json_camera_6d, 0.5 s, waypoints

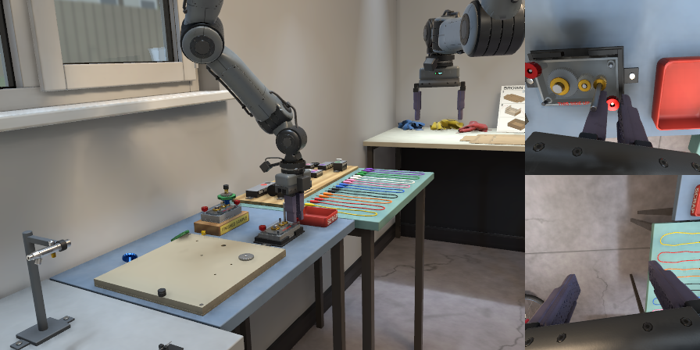R 460 -157 1256, 6 98 21, -91 -4 40, 94. L 88 111 1303, 6 97 22, 70 -19 68, 18. Base. Camera 1239, -6 -98 -21
{"right": {"position": [0.460, -0.157, 1.256], "rotation": [-0.402, 0.217, -0.889, -0.914, -0.036, 0.404], "gripper": 0.094}, "left": {"position": [0.088, 0.111, 1.303], "rotation": [-0.708, -0.113, 0.697, 0.704, -0.192, 0.684], "gripper": 0.018}, "base": [0.000, 0.000, 0.000]}

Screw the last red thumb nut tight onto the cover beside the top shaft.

{"right": {"position": [0.460, -0.156, 1.255], "rotation": [-0.402, 0.217, -0.889, -0.914, -0.036, 0.405], "gripper": 0.094}, "left": {"position": [0.089, 0.111, 1.302], "rotation": [-0.991, 0.023, 0.135, 0.127, -0.222, 0.967], "gripper": 0.033}, "base": [0.000, 0.000, 0.000]}
